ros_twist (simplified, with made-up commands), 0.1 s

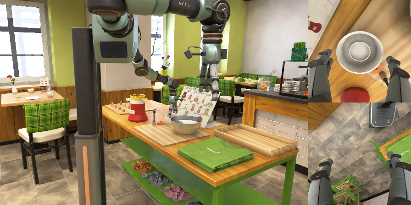R 391 -430 440, 0 0 -100, 0 100 0, 126, tips 0 -75 146, 12 74 147, -12 74 147. L 366 625 88, 0 0 -100, -36 -93 0, 126, tips 0 75 145, 12 -73 147, -12 -74 147. Base. Camera 215 -1165 562, 0 98 -21, 100 0 0

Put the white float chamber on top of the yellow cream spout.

right_twist: {linear: {x: 0.000, y: 0.000, z: 0.000}, angular: {x: 0.00, y: 0.00, z: 0.00}}
right_gripper: {position: 0.126}
right_thumb: {thumb_x: 0.000, thumb_y: 0.000, thumb_z: 0.000}
right_index: {index_x: 0.000, index_y: 0.000, index_z: 0.000}
right_middle: {middle_x: 0.000, middle_y: 0.000, middle_z: 0.000}
left_twist: {linear: {x: 0.000, y: -0.002, z: -0.062}, angular: {x: 0.00, y: 0.00, z: 0.00}}
left_gripper: {position: 0.126}
left_thumb: {thumb_x: 0.000, thumb_y: 0.000, thumb_z: 0.000}
left_index: {index_x: 0.000, index_y: 0.000, index_z: 0.000}
left_middle: {middle_x: 0.000, middle_y: 0.000, middle_z: 0.000}
cmd_vel: {linear: {x: 0.000, y: 0.000}, angular: {z: 0.00}}
